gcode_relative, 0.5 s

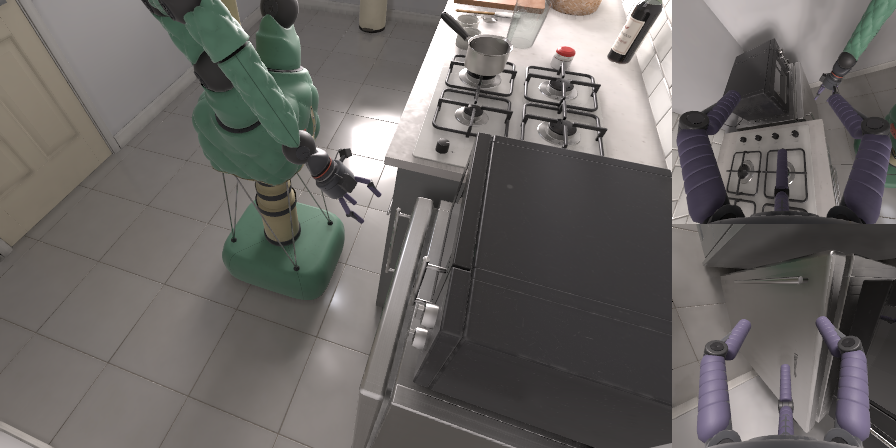R 459 -287 873, 62 16 -77, 61 52 60, 81. L 469 71 1374, 21 -89 -41, -97 -23 0, 102. Camera 612 -913 1613, -22 58 -79, 94 34 -1

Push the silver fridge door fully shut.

M2
